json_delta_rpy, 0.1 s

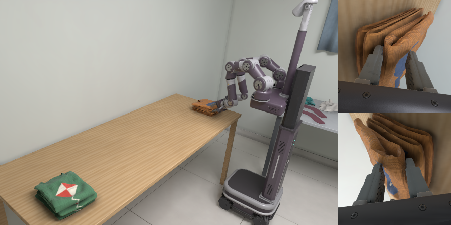R 457 -48 78, 80 29 -52, -54 0 -84, 36. L 458 72 77, 82 -23 -53, 55 1 84, 39. Base. Camera -425 1963 920, 53 -75 -41, -80 -60 7

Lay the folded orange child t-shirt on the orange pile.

{"right": {"position": {"x": -2.5, "y": -0.1, "z": 0.7}, "rotation": {"roll": -0.1, "pitch": 0.4, "yaw": 0.0}}, "left": {"position": {"x": -2.3, "y": 0.0, "z": 0.9}, "rotation": {"roll": -0.1, "pitch": 0.4, "yaw": 0.0}, "grip": 0.43}}
